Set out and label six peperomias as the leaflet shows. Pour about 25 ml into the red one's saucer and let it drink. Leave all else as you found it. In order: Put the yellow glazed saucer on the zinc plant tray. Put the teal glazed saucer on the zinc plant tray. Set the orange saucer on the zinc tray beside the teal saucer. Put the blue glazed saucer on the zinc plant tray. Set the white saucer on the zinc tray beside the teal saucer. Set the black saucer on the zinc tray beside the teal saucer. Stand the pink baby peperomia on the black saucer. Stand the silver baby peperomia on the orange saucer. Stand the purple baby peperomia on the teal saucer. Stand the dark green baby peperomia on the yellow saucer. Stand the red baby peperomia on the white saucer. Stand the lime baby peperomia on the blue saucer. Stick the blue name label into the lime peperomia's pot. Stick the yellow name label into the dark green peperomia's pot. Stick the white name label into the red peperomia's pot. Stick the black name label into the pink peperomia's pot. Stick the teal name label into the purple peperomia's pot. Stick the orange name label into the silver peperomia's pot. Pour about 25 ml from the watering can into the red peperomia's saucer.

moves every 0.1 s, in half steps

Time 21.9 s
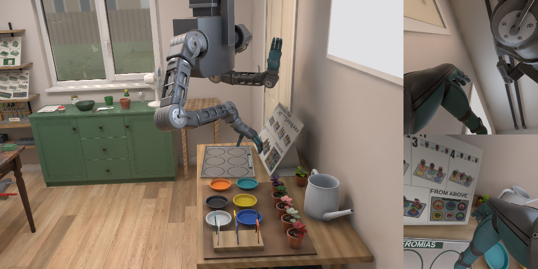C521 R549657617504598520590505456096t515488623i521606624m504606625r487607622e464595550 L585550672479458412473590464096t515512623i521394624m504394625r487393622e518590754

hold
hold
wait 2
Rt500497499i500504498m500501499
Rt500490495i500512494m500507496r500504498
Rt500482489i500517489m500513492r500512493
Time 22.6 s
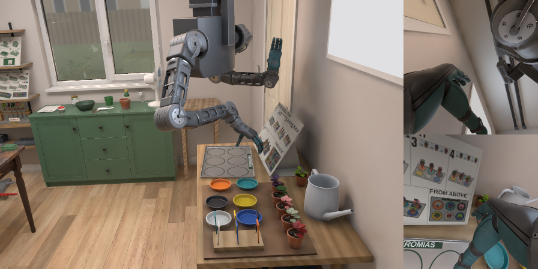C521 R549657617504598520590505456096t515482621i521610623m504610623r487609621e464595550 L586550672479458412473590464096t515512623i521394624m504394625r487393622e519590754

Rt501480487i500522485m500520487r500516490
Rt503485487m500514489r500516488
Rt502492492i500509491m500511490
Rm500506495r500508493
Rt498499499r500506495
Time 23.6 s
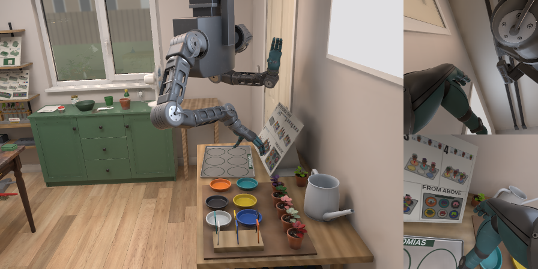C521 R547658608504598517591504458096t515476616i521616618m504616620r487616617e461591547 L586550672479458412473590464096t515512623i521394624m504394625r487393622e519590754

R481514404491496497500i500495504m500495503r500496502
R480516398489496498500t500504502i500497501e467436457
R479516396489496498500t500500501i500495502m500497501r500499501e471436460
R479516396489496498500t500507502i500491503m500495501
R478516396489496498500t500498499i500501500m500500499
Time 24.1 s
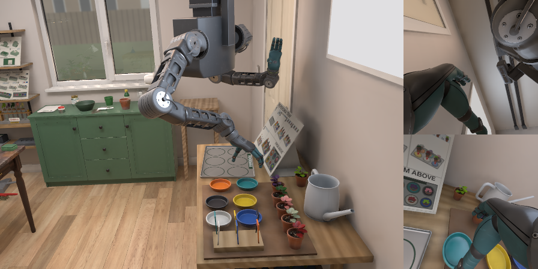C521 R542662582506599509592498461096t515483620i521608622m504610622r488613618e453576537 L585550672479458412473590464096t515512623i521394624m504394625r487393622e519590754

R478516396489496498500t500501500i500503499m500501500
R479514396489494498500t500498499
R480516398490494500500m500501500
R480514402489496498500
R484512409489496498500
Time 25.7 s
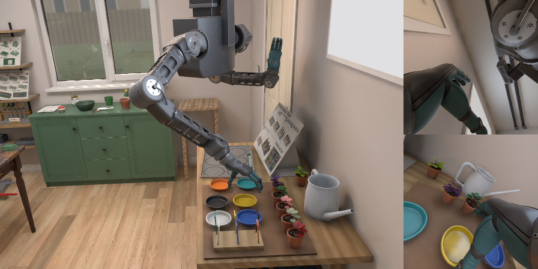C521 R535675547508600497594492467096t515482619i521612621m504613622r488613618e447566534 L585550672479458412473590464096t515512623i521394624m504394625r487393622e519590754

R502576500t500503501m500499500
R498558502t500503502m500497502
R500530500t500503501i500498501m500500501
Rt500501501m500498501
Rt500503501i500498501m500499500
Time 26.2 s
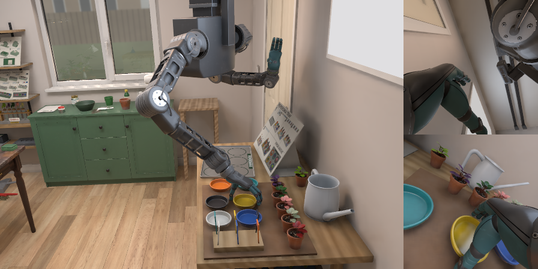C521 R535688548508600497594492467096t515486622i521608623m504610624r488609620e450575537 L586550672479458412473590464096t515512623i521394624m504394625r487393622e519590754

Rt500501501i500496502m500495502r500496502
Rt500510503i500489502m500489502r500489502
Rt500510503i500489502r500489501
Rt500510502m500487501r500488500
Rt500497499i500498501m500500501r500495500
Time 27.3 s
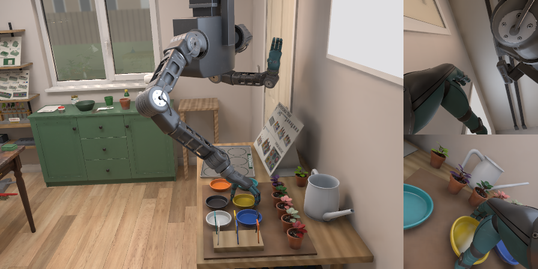C521 R535687548508600497594492467095t515490623i521599625m504600625r487597621e450574537 L585550672479458412473590464096t515512623i521394624m504394625r487393622e519590754

Rt500514503m500493500
Ri500491501
R500500500
R500484500
R499464506
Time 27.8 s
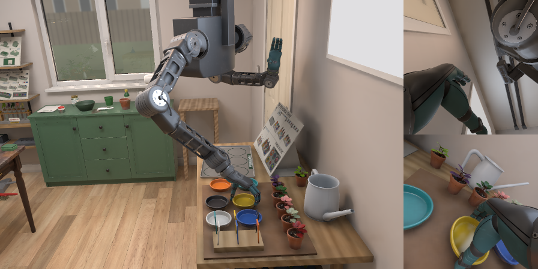C521 R535686548507600497594492467094t515489623i521598625m504599625r487597621e450574537 L586550672479458412473590464096t515512623i521394624m504394625r487393622e519590754

R493452533500492500500
R489456569500484500500
R483468598500478500500
R481480608500476500500
R478490615500474500500e499512508
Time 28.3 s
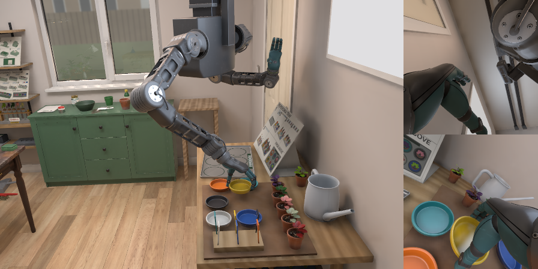C521 R532677565508600498598492480094t515489623i521598625m504599625r487597621e446570536 L586550672479458412473590464096t515512623i521394624m504394625r487393622e519590754

R478496617500472500500e504520510
R480498617500472500500e506526513
R480500617500474500500
R480500615500474500500
R478502615502472500500
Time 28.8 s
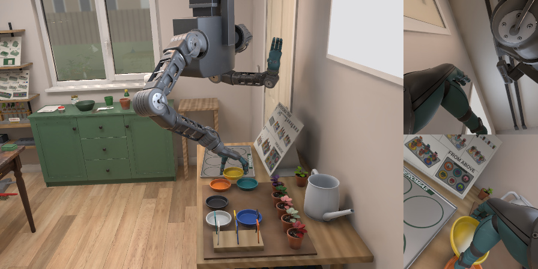C521 R527677595508600500600492504094t515489623i521598625m504599625r487597621e447577540 L586550672479458412473590464096t515512623i521394624m504394625r487393622e519590754

R478500615502472500500
R478500617500474502500
R480500617500474502500e521546529
R480500615500474500500e525548532
R479500613500474500500
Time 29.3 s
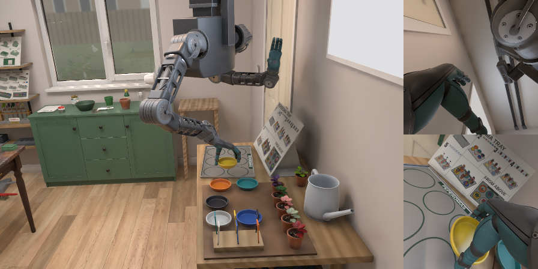C521 R521677624508600502596492527094t515489623i521598625m504599625r487597621e451588548 L586550672479458412473590464096t515512623i521394624m504394625r487393622e519590754

R478500615500474500500
R478500617500472500500
R480500615500474500500
R480500615500474502500e537546553
R480500617502474502500e541546556
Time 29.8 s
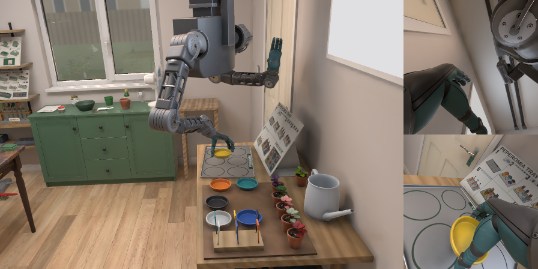C521 R516677653507600503587492548094t515489623i521598625m504599625r487597621e458600560 L585550672479458412473589464096t515512623i521394624m504394625r487393622e519590754

R480500617502472500500e540544561
R478500615500474500500e537540567
R479500611500474500500
R482500604500476502500i498491501m501494500r501498500
R486500581500482502500
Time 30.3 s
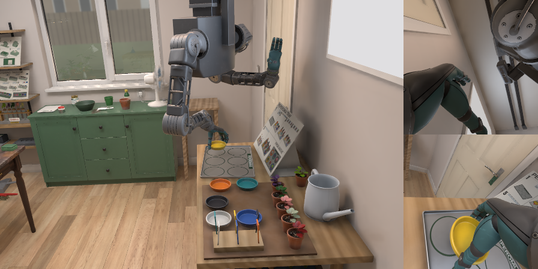C521 R511677682506600505574492567094t515489623i521598625m504599625r487597621e467610577 L586550672479458412473589464096t515512623i521394624m504394625r487393622e519590754

R489498556500488500500
R494498527500492500500
hold
hold
hold
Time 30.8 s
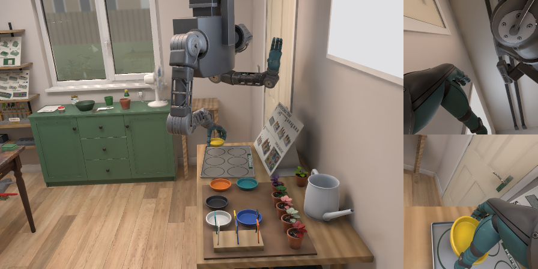C521 R510677690506600505569493572094t515489623i520598625m504598625r488596621e470612582 L586550672479458412473590464096t515512623i521394624m504394625r487393622e519590754

R497514496
R497530494
R495544495e501502504
R497546496e503504508
R500538498e503504508
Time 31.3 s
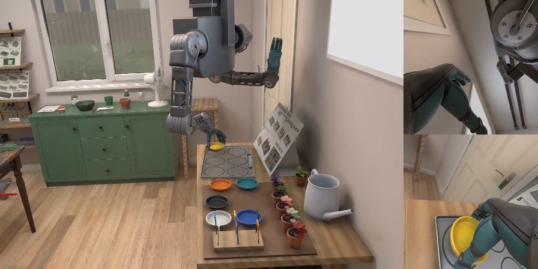C521 R509684689506600505569492572094t515489623i520598625m504598625r488596621e470612583 L586550672479458412473590464096t515512623i521394624m504394625r487393622e519590754

R500526500t499511503i500493501m500496500e501502506
Rt500504501i500498500m500499500r500499500e501500504
R502504500t500499499i500501500m500501500r500501500
Rt500496498i500503500m500503500r500504500
Rt500496497i499503501m500505500r500505500
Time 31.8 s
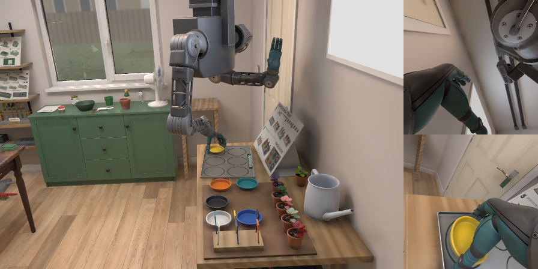C521 R509688689506600505569492572096t515487622i521600625m504600625r488597621e470612584 L585550672479458412473590464096t515512623i521394624m504394625r487393622e519590754

Rt500496498i500504500r500505500
Rt500499500i500508498m500507499r500509499
Rt501503502i501506498m500505499
Rt500503502i500504499
hold
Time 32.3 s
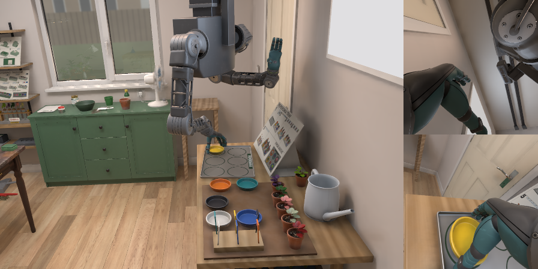C521 R509688689506600505569492572096t516486622i521608623m504608624r488608620e470612584 L586550672479458412473590464096t515512623i521394624m504394625r487393622e519590754

Ri500499500
hold
hold
R500478500
R501456496500502500500t500496497i500505497m500505497r500505498
R509444470500510500500t500494496
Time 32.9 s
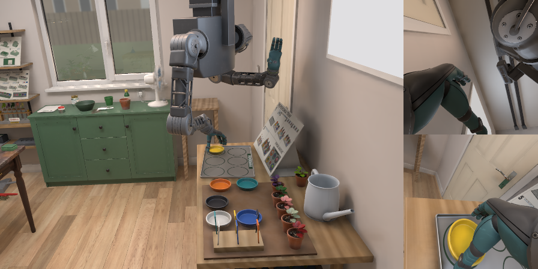C521 R509684689506600505570492571096t515486622i521608623m504609624r488609620e469612583 L586550672479458412473590464096t515512623i521394624m504394625r487393622e519590754

R519448438500520500500t500495497m500504498r500504498e478482449
R528464408500528500500e470474436
R534480393500532498500e465470435
R536492385500536498500e462466437
R538494385500536500500
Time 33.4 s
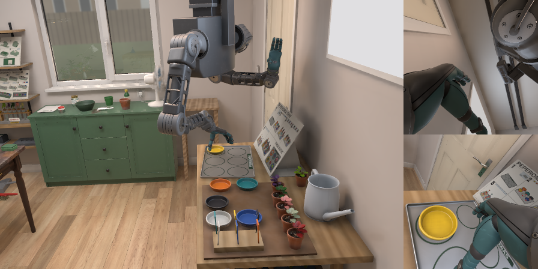C521 R516675666507600504585492553096t515481619i521612620m504613622r488613618e462605568 L586550672479458412473590464096t515512623i521394624m504394625r487393622e519590754

R538494385500536500500
R536492385500536498500
R535492385500536498500e474462453
R537492387498536500500
R540494384498536500500
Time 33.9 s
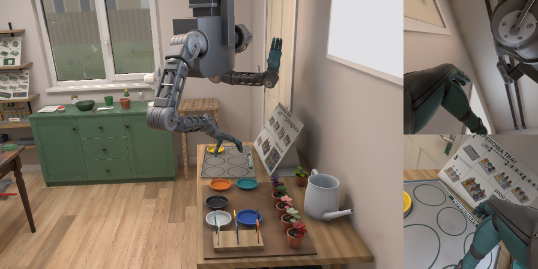C521 R525674637508600502597492524096t515481619i521612620m504613622r488613618e455596556 L586550672479458412473590464096t515512623i521394624m504394625r487393622e519590754

R537494387500536500500
R535494385500536500500
R537492387500534498500e493466467
R536492385500534498500e499468468
R536492385498536500500e500470472
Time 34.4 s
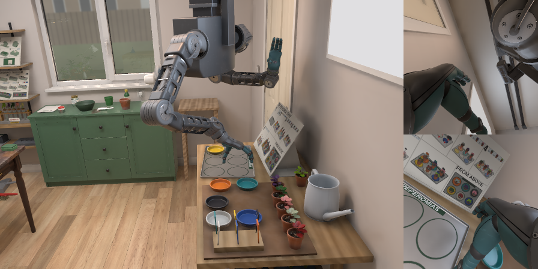C521 R535672608508600500599492493096t515481619i521612620m504613622r488613618e451587547 L586550672479458412473590464096t515512623i521394624m504394625r487393622e519590754

R535492389498536500500e501476478
R533494400500532500500
R526496419500524500500
R518496445500516500500
R510498474500510500500
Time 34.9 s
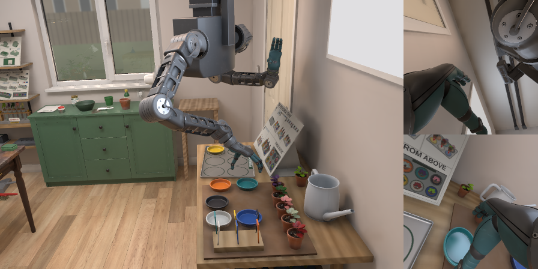C521 R542670585507600498595492469096t515481619i521612620m504613622r488613618e452582542 L586550672479458412473590464096t515512623i521394624m504394625r487393622e519590754

hold
hold
hold
R500520500
R502542498
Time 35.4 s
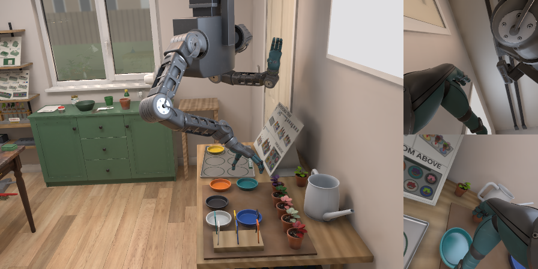C521 R543671584507600497594492467096t515481619i521612620m504613622r488613618e452583543 L585550672479458412473590464096t515512623i521394624m504394625r487393622e519590754

R504566497
R505576495t500504502i500497502m500496502r500496502
R504568497t500504501i500499500m500499500e518530522
R502550498t500504502i500497502m500497502e514520514
R500526500t500503501i500499500m500499500
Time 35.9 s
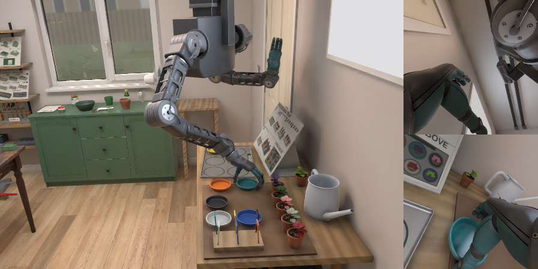C521 R543687583507600497594492467096t515485621i521610621m504611623r488610620e455590548 L586550672479458412473590464096t515512623i521394624m504394625r487393622e519590754

Rt500500501i500498501m500498501
Rt500502500i500499500
Rt500506502i500498501m500498501r500496502
Rt500510503i500496502m500497501
hold
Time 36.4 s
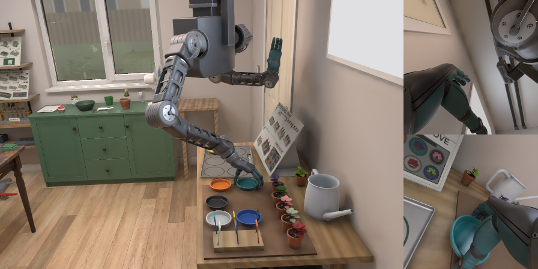C521 R543688583507600498594493467096t515487622i521607623m504608624r488607622e456590548 L585550672479458412473590464096t515512623i521394624m504394625r487393622e519590754

Rt500509502i500496501m500498500r500498500
Rt500509502i500497501m500498501r500498500
R502502498m500498501
Rt500517503i500490503m500489501r500490500
hold
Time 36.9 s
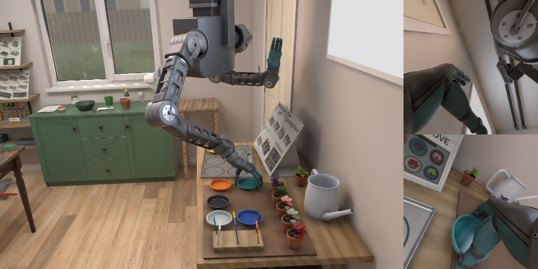C521 R543688583507600498594493467096t515491623i521603625m504603625r488602622e456590548 L585550672479458412473590464096t515512623i521394624m504394625r487393622e519590754

hold
Rr500499500
hold
hold
hold
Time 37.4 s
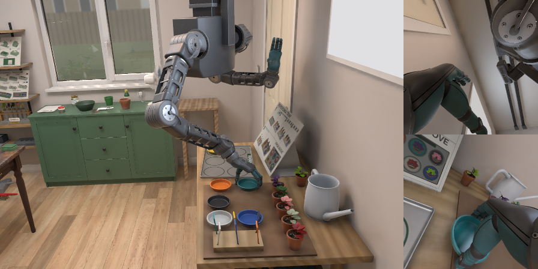C521 R543688583507600498594493467093t515492624i521601625m504599625r487597622e456590548 L586550672479458412473590464096t515512623i521394624m504394625r487393622e519590754

hold
hold
hold
hold
hold
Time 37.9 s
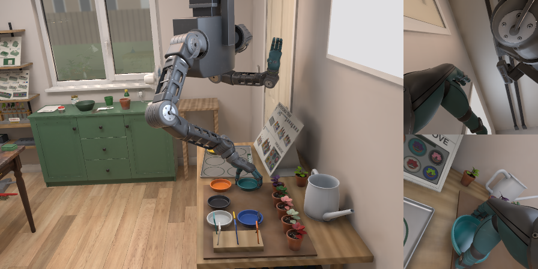C521 R543688583507600498594493467093t515493624i521601625m504599625r487598622e456590548 L586550672479458412473590464096t515512623i521394624m504394625r487393622e519590754

hold
hold
hold
hold
hold
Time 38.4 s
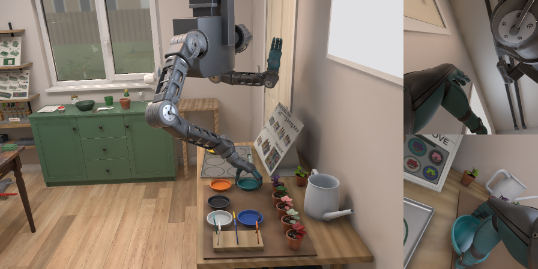C521 R543688583507600498594493467093t515493624i521601625m504600625r487598622e456590548 L586550672479458412473590464096t515512623i521394624m504394625r487393622e519590754

hold
hold
hold
hold
R498484502
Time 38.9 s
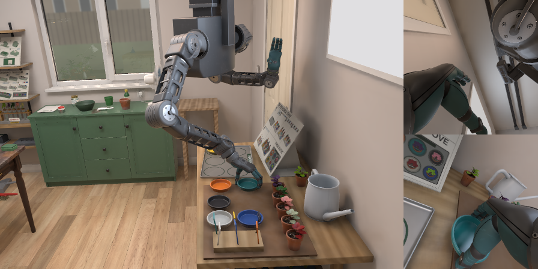C521 R543688583507600498594493467093t515493624i521601625m504600625r487598622e456590548 L586550672479458412473590464096t515512623i521394624m504394625r487393622e519590754

R497466509
R498458539498506498500
R495464572500514498500
R492476604500518500500e504544550
R490486613500518500500e510554565
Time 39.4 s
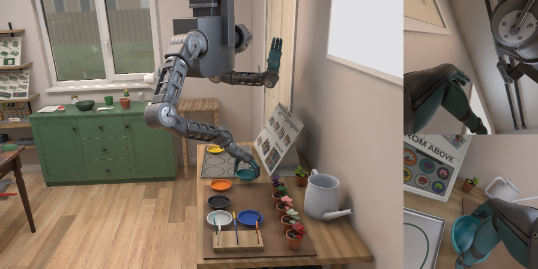C521 R542680596507600497591492460093t515493624i521602625m504600625r487598622e454593552 L585550672479458412473590464096t515512623i521394624m504394625r487393622e519590754

R492494617500520500500e512560579
R490496619500520500500e512558589
R490496617500520500500e513552595
R490494617500520500500e514546599
R490496615500520500500e517540605
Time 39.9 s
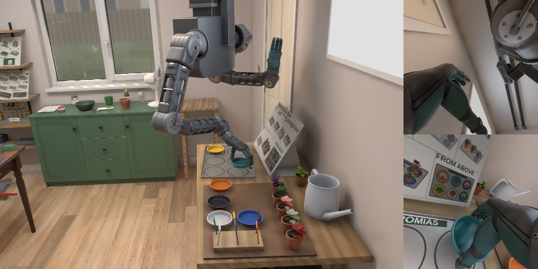C521 R540679625507600495583492444093t515493624i521602625m504600625r487598622e458607575 L585550672479458412473589464096t515512623i521394624m504394625r487393622e519590754

R490496617500520500500e517534607
R491496611500518500500e519526606
R492496603500518500500e518518598
R494496578500514502500e516508578
R494498554500508502500
